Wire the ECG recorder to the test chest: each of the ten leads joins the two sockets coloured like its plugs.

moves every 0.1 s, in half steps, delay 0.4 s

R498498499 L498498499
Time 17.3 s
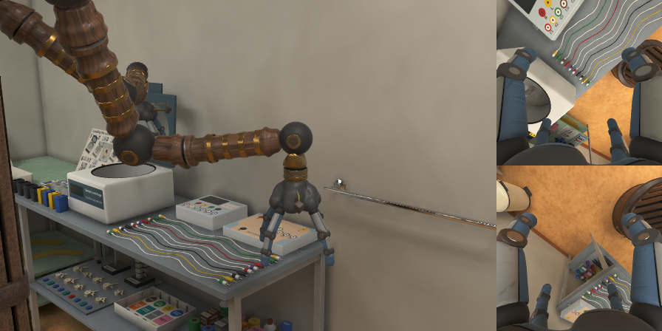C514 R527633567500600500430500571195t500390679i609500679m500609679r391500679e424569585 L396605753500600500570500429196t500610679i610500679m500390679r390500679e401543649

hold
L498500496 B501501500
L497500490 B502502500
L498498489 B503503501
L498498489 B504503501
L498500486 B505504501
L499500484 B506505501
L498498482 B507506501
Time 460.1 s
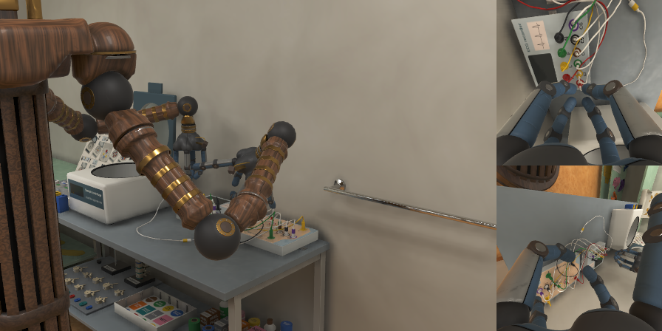C514 R486621660449571549513450586065t500456679i635500666m501541678r368500669e478615541 L438640778500600500492500400022t500521679i521500679m500479679r479500679e336588764

hold
Lt500501500i501500500r499500501
Lt500513504i516500506m500487504r483500506
Lt500542509i557500509m500458509r440500509
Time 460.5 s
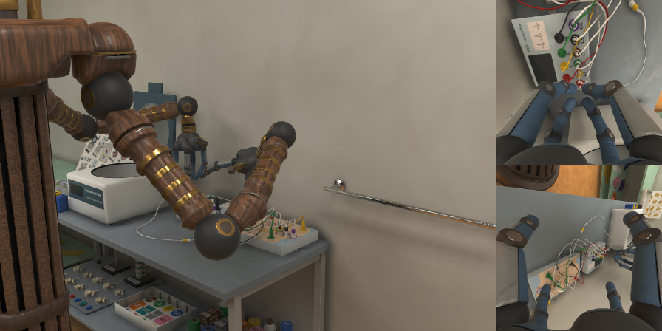C514 R486621660449571549513450586195t500391679i611500679m500608679r390500679e478615541 L438640778500600500492500400022t500521679i521500679m500479679r479500679e336588764

Lt500559506i596500495m500430504r410500497
Lt500566497i601500475m500428495r405500479
Lt500549491i568500471m500450491r439500477
Li532500480r470500483
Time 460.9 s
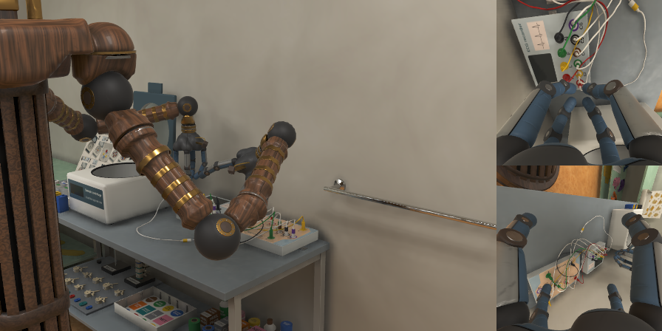C514 R486621660449571549513450586195t500390679i610500679m500610679r390500679e478615541 L438641778500600500492500400055t500538685i541500686m500464684r458500686e336588764

Li513500490r489500492
Lt500502499i506500495r489500491
Lr491500492
Rt500506500i494500500m500494500r506500500 Lt500487500m500505500
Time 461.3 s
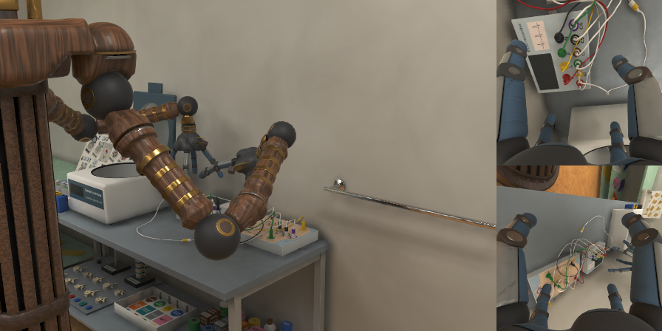C514 R486621660449571549513450586195t500390679i610500679m500610679r390500679e478615541 L438640778500600500492500400190t500605681i637500665m500395681r368500669e336588764

Rt500512500i488500500m500489500r511500500 L498498496500504500500i502500498m500511500
Rt500511500i489500500m500489500r511500500 L498496489500516500500t500490499m500511499
Rt500508500i489500500m500489500r510500500 L500496483500530500500t500494499m500510499
Rt500506500i489500500m500489500r510500500 L500494476500544500500t500495500m500511500
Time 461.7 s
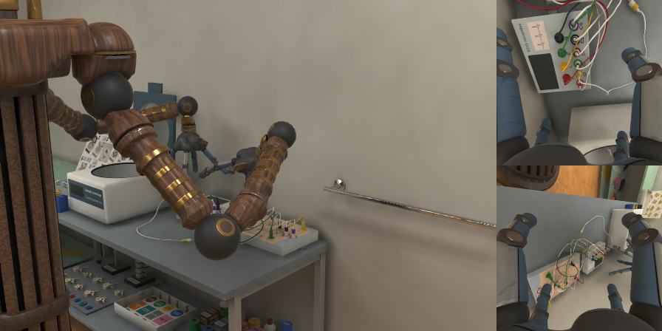C514 R486621660449571549513450586195t500391679i610500679m500609679r391500679e478615541 L438641778500600500492500400196t500609679i643500660m500391679r356500659e336588764

Rt500505500i489500500m500489500r510500500 L501492467500558500500t500495500m500512500e501482508
Rt500506500i489500500m500489500r510500500 L501492464500564500500t500495500m500512500e503478510
Rt500507500i489500500m500489500r510500500 L502492462500566500500t500493500m500512500e504480508
Rt500508500i489500500m500489500r511500500 L502492462500566500500t500493500m500512500e505484506
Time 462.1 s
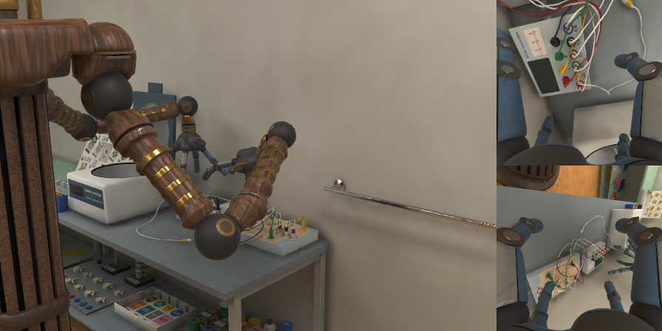C514 R486621660449571549513450586171t500404679i595500679m500594679r405500679e478615541 L439640775500600500476500403169t500594679i643500661m500405679r354500657e336587764

Rt500508500i489500500m500489500r511500500 L502490462498566499500t500492500m500512500e507482507
Rt500508500i489500500m500489500r511500500 L502492462498566499500t500492500m500512500e507482507
Rt500509500i489500500m500489500r511500500 L501492464500566500500t500492500m500512500e510480507
Rt500509500i488500500m500488500r511500500 L502492462500566500500t500492500m500512500e511482505
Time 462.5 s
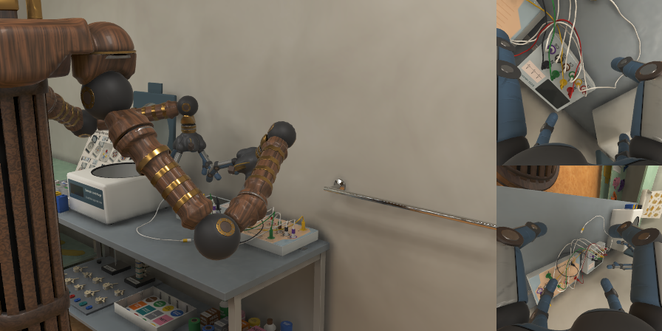C514 R486621660449571549513450586148t500413679i581500679m500581679r418500679e478615541 L440639768500600500432500426147t500586679i643500661m500420679r354500657e336582766

Rt500509500i488500500m500488500r512500500 L502492462500564500500t500492500m500512500e511482505
Rt500510500i488500500m500488500r512500500 L500492461500564500500t500491500m500512500e514482505
Rt500512500i487500500m500487500r513500500 L502492462500566500500t500488500m500512500e514482505
Rt500512500i487500500m500487500r513500500 L501492467500560500500t500488500m500512497e515484503
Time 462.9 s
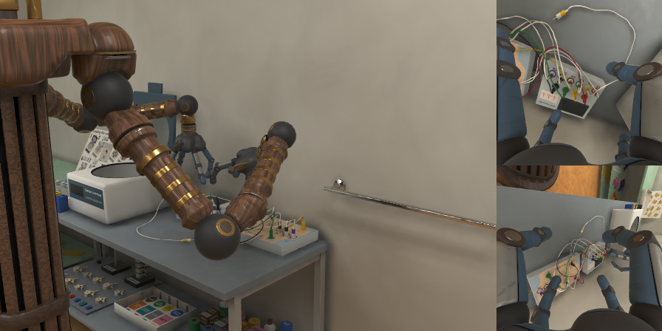C514 R486621660449571549513450586124t500424679i567500679m500567679r431500679e478615541 L441637759500600500405500469122t500576679i643500661m500435679r354500657e337578768

Rt500512500i487500500m500487500r513500500 L502494470500552500500t500488500m500512492e513486502
Rt500513499i487500499m500487499r513500499 L501496471500546500500t500488500m500511490e513488502
Rt500513499i487500499m500487499r514500499 L500500468500542500500t500488499m500511487e514492500
Rt500513500i494500500m500494500r512500500 L500502461500546500500t500488494m500512491e516494499
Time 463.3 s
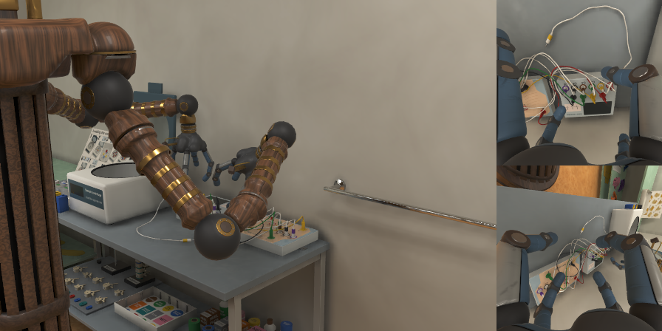C514 R486621660449571549513450586095t500437679i552500679m500552679r446500679e478615541 L442636751501600500402500519094t500563679i643500661m500449679r354500657e339574769

Rt500511500i495500500m500495500r505500500 L502504452500554500500t500488489m500511495e518494498
Rt500511500i496500500m500497500r504500500 L504506446498562499500t500490488m500510499e524492497
Rt500503499i493500498m500493498r507500498 L503508443499564502500t500488490m500512500e527492497
Rt500511495i480500491m500480491r520500491 L504508442500566500500t500490495m500511500e530490496
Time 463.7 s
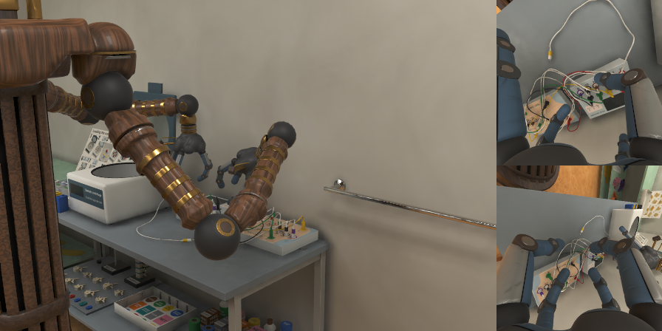C514 R486621660449571549513450586063t500454679i537500679m500536679r462500679e478615541 L442636744500600500415500552063t500548678i643500661m500465665r354500657e341572770

Rt500503500i500501500m500500501r499500500 L505508440500566500500t500493498m500506500
Rt500508497i491500496m500491496r509500496 L503514443500564500500t500495499m500504499
Rt500496503i510500505m500510505r490500505 L504526446498560499500t500496500
Rt500498502m500507503 L501544457498550499500t500496500
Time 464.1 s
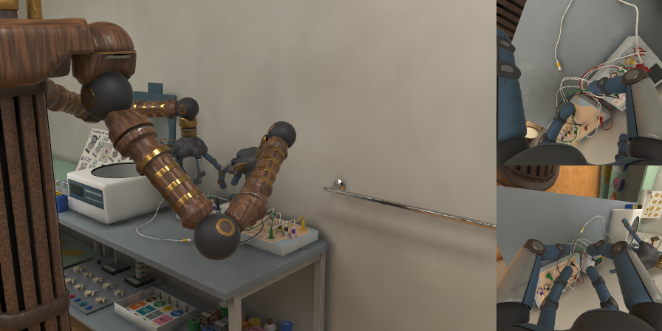C514 R486621660449571549513450586046t500465678i530500678m500530678r470500678e478615541 L444637733500600500449500586034t500532664i643500661m500478664r354500657e347569769

Rr491500503 L500564468500536500500t500494500e518520488
R497498500 L498578482500522500500t500494500e512528486
Ri501500500 L499584492t500495500e503538485
L497586498500502497500t500498499m500503499
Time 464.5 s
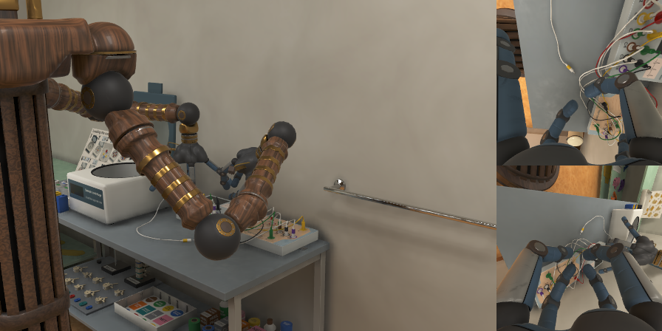C514 R486621660449571549513450586038t500469677i526500677m500527677r474500677e478615541 L445642720500600500494500600022t500525663i643500661m500484663r354500657e352570767

L497586500t500494495i500500499m500511493r504500504
L497578500t500498499i503500497m500502499r500500501
L497564498t500494497i501500499m500506495r505500504
L498544499t500501503i505500496m500494504r499500499
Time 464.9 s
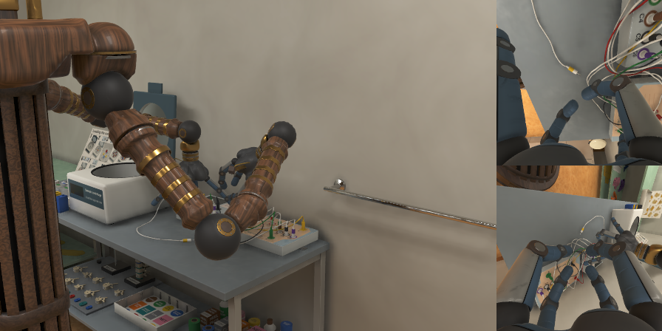C514 R486621660449571549513450586044t500468679i532500679m500532679r468500679e479615541 L446660717500600500508500600015t500518663i643500661m500484663r354500657e353578764

L497524500r497500497
L497508500r497500497
Li504500496r495500496
Li503500497
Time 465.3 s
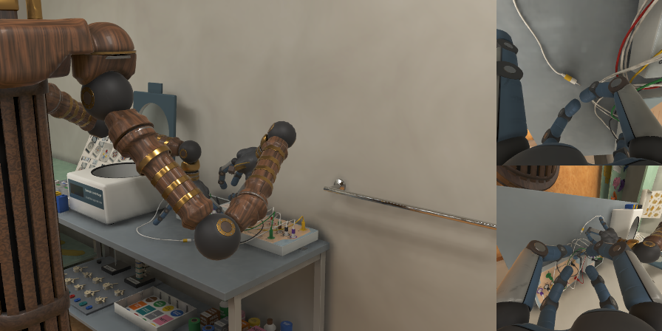C514 R486621660449571549513450586044t500468679i532500679m500532679r468500679e479615541 L446676717500600499509501600003t500513660i640500663m500491658r359500662e353586761

Li503500497r495500496
Li504500496r496500496
L496500499r498500498
L495504497500496500500
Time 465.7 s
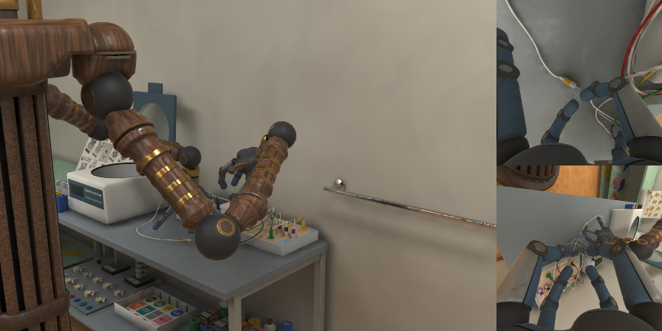C514 R486621660449571549513450586044t500468679i532500679m500532679r468500679e479615541 L446678717501600500508500600011t500516663i644500660m500485663r358500662e353586761

L495512497
L495524497500498500500
L496532499e506510492
L497534500
